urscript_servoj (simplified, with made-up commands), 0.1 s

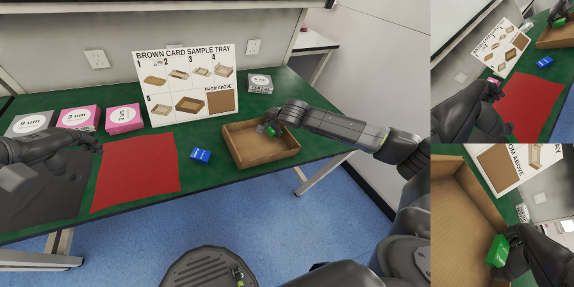R joints 70 71 -74 107 37 -66 39, 528 -425 46, 1 -39 -92, 100 1 0, 65, tips 14 7 125, 21 87 126, 4 87 126, -12 84 122, -28 84 109. L joints 52 53 -23 135 64 -91 29, 428 195 192, 9 -4 -100, -88 47 -10, 59, tips 15 -10 124, 21 -84 125, 4 -84 125, -13 -84 121, -28 -87 109. Torso joints 189. Base. Head -17 43. Camera 147 -25 536, 59 -22 -78, -29 -96 5
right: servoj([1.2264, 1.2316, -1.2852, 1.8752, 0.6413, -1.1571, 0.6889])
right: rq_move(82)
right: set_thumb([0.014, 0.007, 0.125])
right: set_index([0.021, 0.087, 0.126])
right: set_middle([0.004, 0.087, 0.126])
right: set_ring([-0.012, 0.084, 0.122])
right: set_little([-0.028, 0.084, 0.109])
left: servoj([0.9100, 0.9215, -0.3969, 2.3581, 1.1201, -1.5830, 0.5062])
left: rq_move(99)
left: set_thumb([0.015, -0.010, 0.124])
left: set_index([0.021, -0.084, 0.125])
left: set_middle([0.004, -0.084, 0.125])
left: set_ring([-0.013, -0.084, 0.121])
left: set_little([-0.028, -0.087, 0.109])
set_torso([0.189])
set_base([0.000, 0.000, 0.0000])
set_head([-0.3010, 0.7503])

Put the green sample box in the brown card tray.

right: servoj([1.2143, 1.2250, -1.2891, 1.8685, 0.6272, -1.1485, 0.6989])
right: rq_move(122)
right: set_thumb([0.015, 0.021, 0.124])
right: set_index([0.021, 0.079, 0.126])
right: set_middle([0.004, 0.083, 0.125])
right: set_ring([-0.013, 0.082, 0.122])
left: rq_move(98)
left: set_ring([-0.012, -0.084, 0.121])
left: set_little([-0.028, -0.086, 0.109])
set_head([-0.3027, 0.7498])
